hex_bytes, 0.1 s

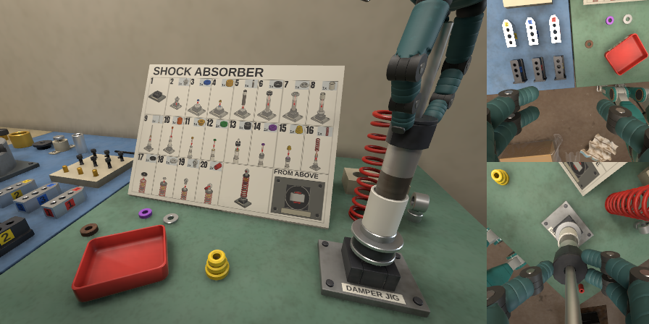R 166 47 221, 1 100 0, 78 -1 63, 28, tips 0 -23 145, 12 22 146, -12 24 147. L -354 -30 274, 0 100 0, 93 0 -37, 60, tips 0 39 145, 12 -38 146, -12 -38 146. Base. Head 22 25. Camera 277, 0 42 91, 100 0 0

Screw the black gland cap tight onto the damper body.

8058028027FD80FA73E3A800800800800800800800800800800800800800800800861800800800800800800800800800800800800800800
